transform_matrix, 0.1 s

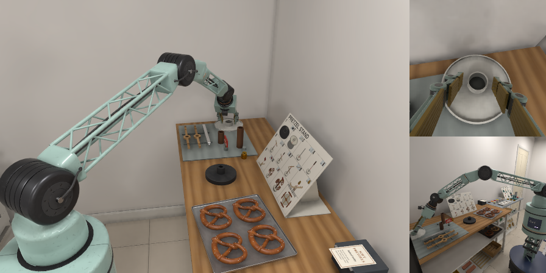R 1064 -709 52, 58 -21 -79, -35 -94 0, 72. Base. Camera -647 -336 862, 88 -11 -47, -14 -99 -2
matrix: 0.738 -0.346 0.579 1.064 -0.271 -0.938 -0.214 -0.709 0.617 0.001 -0.787 0.052; gripper: 0.072
base: 0.000 0.000 0.000

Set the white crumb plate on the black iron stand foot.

matrix: 0.730 -0.347 0.589 1.071 -0.268 -0.938 -0.220 -0.711 0.628 0.003 -0.778 0.044
